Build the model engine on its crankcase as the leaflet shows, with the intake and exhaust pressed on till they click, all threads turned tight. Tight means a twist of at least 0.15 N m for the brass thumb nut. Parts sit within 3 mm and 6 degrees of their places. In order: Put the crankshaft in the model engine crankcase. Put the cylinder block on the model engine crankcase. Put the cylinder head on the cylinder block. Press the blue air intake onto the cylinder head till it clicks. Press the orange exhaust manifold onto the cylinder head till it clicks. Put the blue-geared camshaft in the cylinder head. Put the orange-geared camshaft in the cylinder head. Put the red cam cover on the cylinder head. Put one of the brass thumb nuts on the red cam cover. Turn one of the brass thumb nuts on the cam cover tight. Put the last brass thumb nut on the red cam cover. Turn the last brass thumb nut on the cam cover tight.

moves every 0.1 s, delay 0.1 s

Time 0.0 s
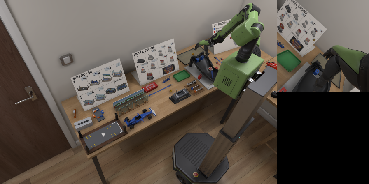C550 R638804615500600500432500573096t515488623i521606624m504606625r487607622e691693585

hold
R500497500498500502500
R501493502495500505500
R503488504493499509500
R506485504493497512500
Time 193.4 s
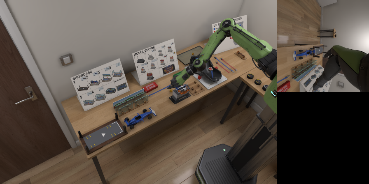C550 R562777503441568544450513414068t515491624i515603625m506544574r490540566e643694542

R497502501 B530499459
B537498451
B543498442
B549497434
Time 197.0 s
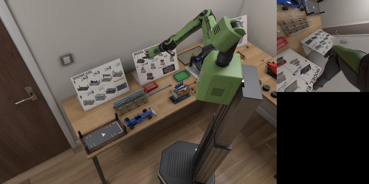C550 R525777575471568567414513450068t515491624i515603625m506544576r490540566e615694568

Rt500498499i507503500m498552542
Rt500498499m501555524
Rm503536506
Rm502516500
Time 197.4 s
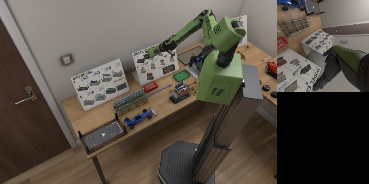C550 R525777575471568567414513450094t515489623i523605624m504590625r490540566e615694568

hold
hold
R500503500e500503500
R500509500e500509500
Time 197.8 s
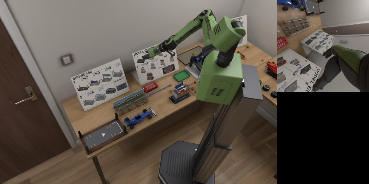C550 R525777575471568567414513450096t515488623i524606624m506606626r490540566e615694568

R499515500e500515500
R499520500e500519500
R499524500e501523500
R500528499e504527500
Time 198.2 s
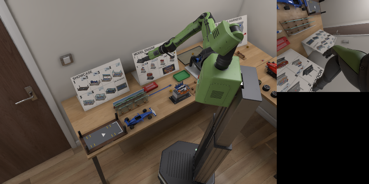C550 R525783575471568567414512450096t515488623i524606624m506606625r490540566e615701568

R500527499e504527500
R498525499e502524500
R497523499e500521500
R497525499e501523500
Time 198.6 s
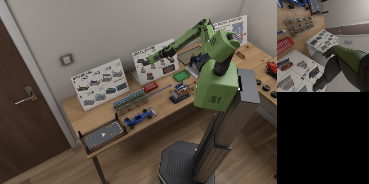C550 R525794575470568567415512449096t515488623i524606624m506606625r490540566e616712568

R498525499e501523500
R498523500e500521500
R498523500e500521500
R498524499e501522500
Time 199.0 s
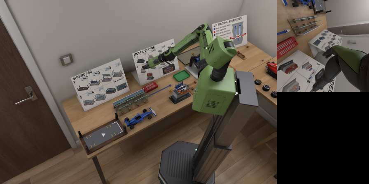C550 R525804575470568567415512449096t515488623i524606624m506606625r490540566e616722568

R498524499e500522500
R498524499e500522500
R498524499e500522500
R498523499e500521500
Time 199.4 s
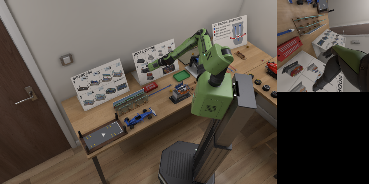C550 R525814575470568567415512449096t515488623i524606624m506606625r490540566e616732568

R498520499e497518500
R498514500e496513500
R499508500e498507500
hold
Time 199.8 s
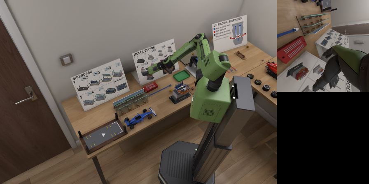C550 R525823575471568567414512450096t515488623i524606624m506606625r490540566e615740568

hold
hold
R500500500
hold
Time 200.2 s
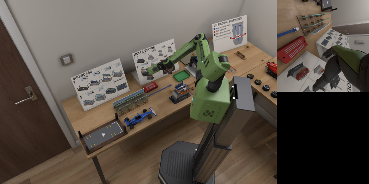C550 R525823575471568567414513450096t515488623i524606624m506606625r490540566e615740568

Rt500502501i500498501
R503503499495505501500t500515502i500488501m500491500
R507509498487513503500t500517502i500485501m500489500
R510512497482518504500i500488500m500489500
R511513497480521505500t499502500i500497500m500490500
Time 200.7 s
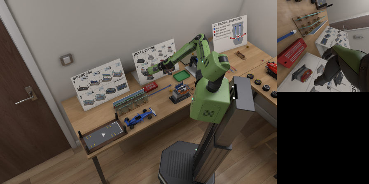C550 R527826574477575561408504460077t516502625i524592626m506597625r490540566e616741568

R511513496480521505500t499502500i500497500m500495500
R510513496480521506500m500496500
R510512496481522506500t500505500m500500499
R510511497481522506500t500501500m500498500
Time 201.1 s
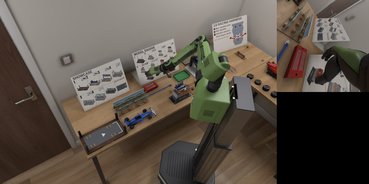C550 R532832572486590542401489492069t515505625i524588626m506590625r490540566e618744568

R509510497481522506500t501504500i500497500m500497500
R508510497481522506500t501511500i499493500m500492500r500500497
R508509497482522506500t500502500i500498500m500498500r500501500
R508509498482523507500t500495499i500503500m500502500r500500501
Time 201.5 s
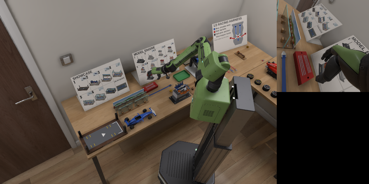C550 R536837570488598519406483529057t515512625i523584626m506584625r490540564e620747567

R508509498482523507500
R508508499483523507500
R508507500483523507500
R508507500483523508500
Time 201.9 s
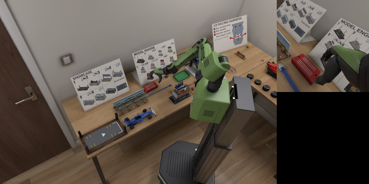C550 R539841568480598497424486564068t515505624i524588626m506588625r490540566e622749567

R507505501486521507500
R507504501488517506500
R504503500492511504500
hold
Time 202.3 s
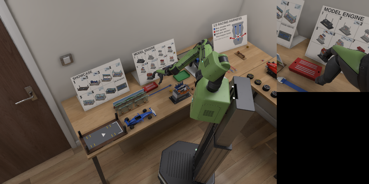C550 R542843568468594485447495584068t515505624i524588626m506588625r490540566e625751566

R500500500
hold
hold
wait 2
R499504501497499503500
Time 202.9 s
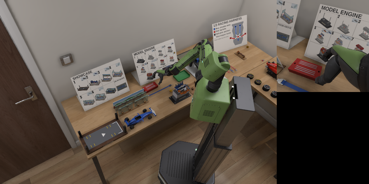C550 R542843568467593485448496586068t515505624i524588626m506588625r490540566e625751566

R499509503493498505500
R499512504490498508500
R499514504488497511500
R500516502488497513500
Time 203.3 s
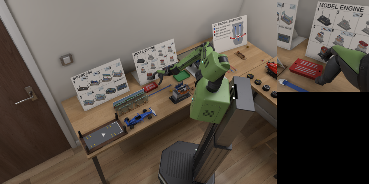C550 R541846569462589475447500585068t515505624i524588626m506588625r490540566e630758564

R501516501490498513500
R501516500494499511500
R501515499497500509500
R500512498498501507500
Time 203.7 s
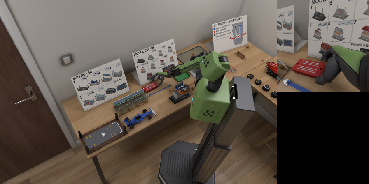C550 R541852569448576462443502582068t515505624i524588626m506588625r490540566e638773556

R499509498498501505500
R500505499
R500502500500500501500
hold
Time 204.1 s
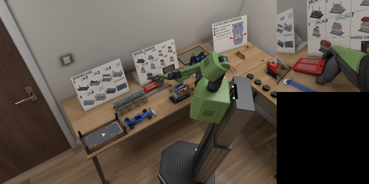C550 R541856568442571460444500583068t515505624i524588626m506588625r490540566e640782551

hold
Rt500506500i500496500m500496500
Rt500507500m500495500
R500500499i500496500
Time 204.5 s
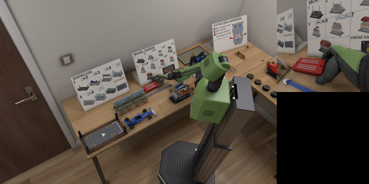C550 R541856569442571460444500583067t515506624i524587626m506587625r490540566e640782550

Rt500505500i500495500m500495500
Rt500505500m500495500
Ri500495500m500495500
Rt500501500i500499500m499500500
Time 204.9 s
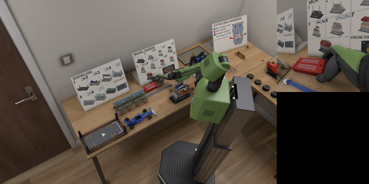C550 R541856568442571460444500583054t515513624i524581626m507581625r490540566e640782550

Rt501515499i499493500m499494499r500500499
Rt502529494i499486498m499487497r500500497
Rt503539489i499481496m499481495
Rr500500497
Rt503538489i498478496m499479494r500500497
hold
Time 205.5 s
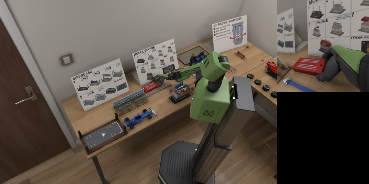C550 R541856568442571460444500583050t515516624i524581625m506581625r490540562e640782550

Rr500500497
hold
R500500500r500501497
R500497500e500497500
R500491500e500491500
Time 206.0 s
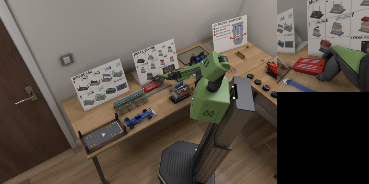C550 R541856568442571460444500583050t515515624i523580625m506580625r490540559e640782550

R500484499r500501498e500484500
R500478499e500478502
R500473499e499472504
R500472500t503539488m500481495r500502499e499471505
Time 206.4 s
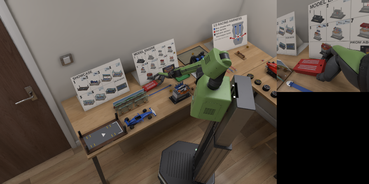C550 R541850568442571460444500583050t515515625i523580625m506580625r490542556e640776551

R501474500e499474503
R501477500e500477501
R501477499e500478500
R501477499e500479500
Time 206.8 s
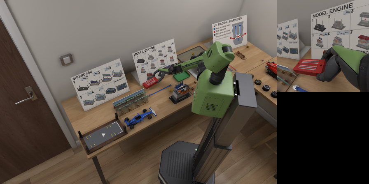C550 R541839569443571460443501582050t514515624i523580625m506580625r490544555e640764552

R501477499e500478500
R500477500e500478500
R500476500e500477501
R501476499e500477501
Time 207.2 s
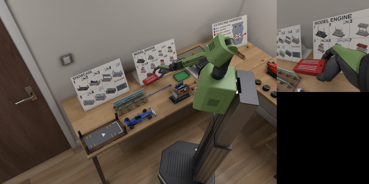C550 R541829568442571460443501582050t514515624i523580625m506580625r490544555e640754552

R501478499e500478500
R501481499e501483497
R501487500e501489495
R500494500
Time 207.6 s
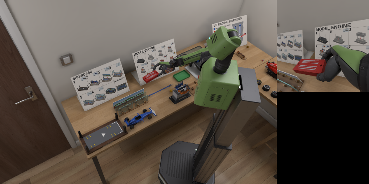C550 R541820568442571460443500582050t514515624i523580625m506580625r490544555e640745551

hold
hold
hold
hold
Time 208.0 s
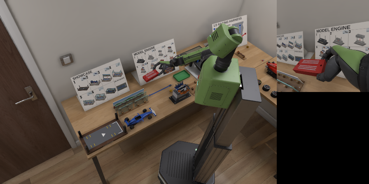C550 R541818569442571460444500583050t514515624i523580625m506580625r490544555e640744550

R499497498503497501500
R497496497506494501500
R495494497510490501500
R493492496513485501500t505539488
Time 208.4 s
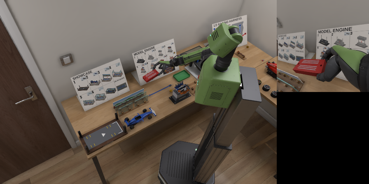C550 R540818568443572461440496580050t514515624i523580625m506580625r490544555e640744550

R492489496517481502500
R491488495520479503500
R491486495522479504500
R492486494523479505500
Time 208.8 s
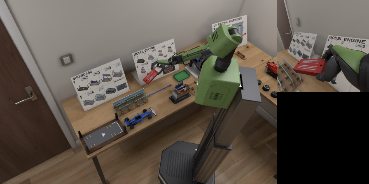C550 R537814566451580466422476558050t515515625i523580625m506580625r490544555e638742553

R492486495523479506500
R493486496523480506500
R493486496523481506500
R493485496523481507500
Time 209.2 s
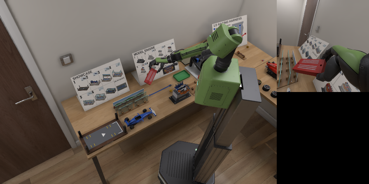C550 R534808565453586480412456519050t515515625i523580625m506580625r490544555e636739555

R493485497524481508500
R493485497524482509500
R493484496523482510500
R493483496523483511500
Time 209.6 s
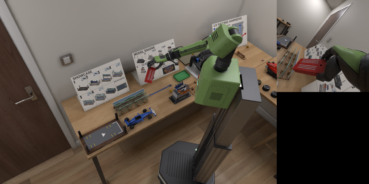C550 R530802564446584497419447476050t515515625i523580625m506580625r490544555e634736558

R493483497523484511500
R494485497520486510500
R496491498512491506500
hold
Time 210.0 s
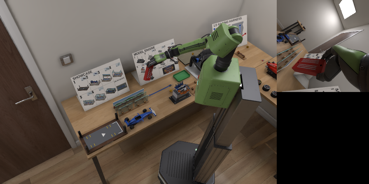C550 R527795563433573509437449441050t516515625i523580625m506580625r490544555e632733559

hold
hold
B497500495
B488500482
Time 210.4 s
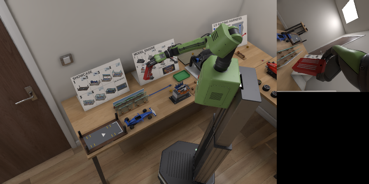C550 R526794563431572509440450437050t516515625i523580625m506580625r490544555e632732559

R502499500 B476501466
R506498500t502539487 B465501454
B459501448
B458502444
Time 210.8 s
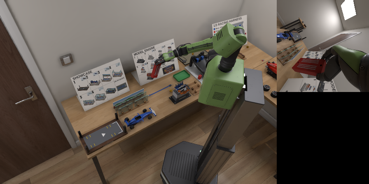C550 R548794570433572516433451444050t516515625i523580625m506580625r490544555e654732555

B462501447
B471501460
B482500475
hold
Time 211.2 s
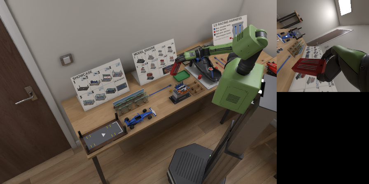C550 R587793574436572527426450455050t514515624i523580625m506580625r490544555e687732543

R495501501
hold
hold
hold
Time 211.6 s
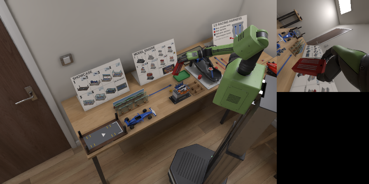C550 R589794574436572527425450456050t514515624i523580625m507580625r490544555e690732541

hold
Rt505539488
hold
hold
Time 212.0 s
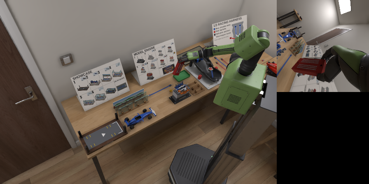C550 R590794574436572528425450456050t514515624i523580625m507580625r490544555e690732541

hold
hold
hold
hold
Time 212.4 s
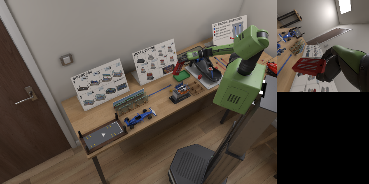C550 R590794574436572528425450456050t515515624i523580625m506580625r490544555e690732541

hold
hold
R500500499
R500504499e500505500
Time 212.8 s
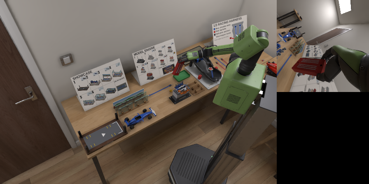C550 R590794574436572528425450456050t515515624i523580625m506580625r490544555e690732541

R500509500e500510500
R500510500e500511501
R499505500e500506500
hold
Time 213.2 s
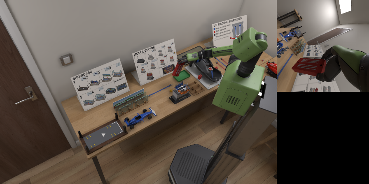C550 R590797574436572528425450456050t515515624i523580625m506580625r490544555e690736541

R500499500
hold
hold
R503504493489502500500
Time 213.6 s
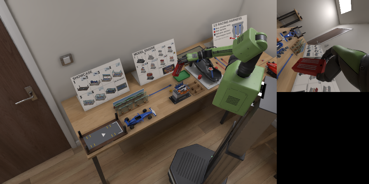C550 R590797574436572528425450456050t515515624i523580625m506580625r490544555e690736541

R506507486478505499500
R507508483473506499500
R507506483471506499500
R507506483471506499500
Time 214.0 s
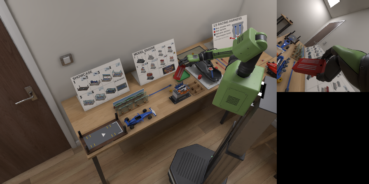C550 R592800567438578508422441480050t515515624i523580625m506580625r490544555e691737540

R507505484471506499500
R507504484471506499500
R508503484471506498500
R508503485471506498500
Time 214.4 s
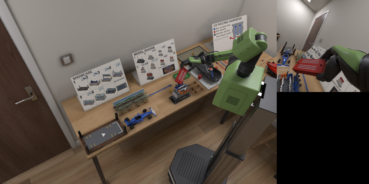C550 R595802559439577479421441514050t515515624i523580625m506580625r490544555e693739537

R507502486471506498500
R507501486471506498500
R507501487471506498500
R507502488471506497500
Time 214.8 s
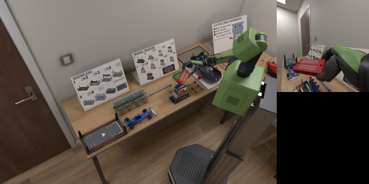C550 R599803552439564453421456544050t515515624i523580625m506580625r490544555e695741535

R507502489472507496500
R506503490472507495500
R506504490473508494500
R504509491477509491500
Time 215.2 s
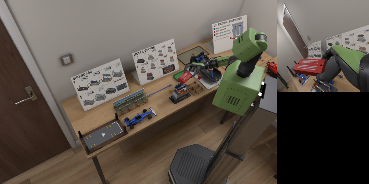C550 R602803547436544437426485565050t515515624i523580625m506580625r490544555e697742532

R503515492484511487500
R502520495497510484500
R501522497508508483500
R501520497513507484500
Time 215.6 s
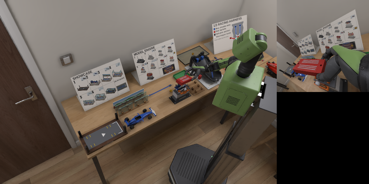C550 R603811544436547440436510576050t515515624i523580625m506580625r490544555e700741532

R501517498513507487500
R501512498510505490500
R501508498507503493500
R501504499503502496500
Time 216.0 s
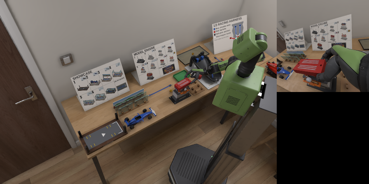C550 R604818544441567455445507583050t515515624i523580625m506580625r490544555e701741530

hold
hold
hold
hold
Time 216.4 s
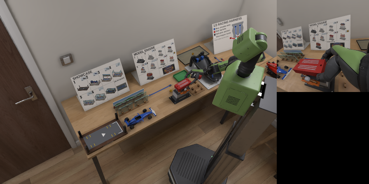C550 R604819544442569457446507584050t515515624i523580625m506580625r490544555e701741529

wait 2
R499504499500501504500
R500507499500501508500
R500507499500501506500
R500504499501501503500
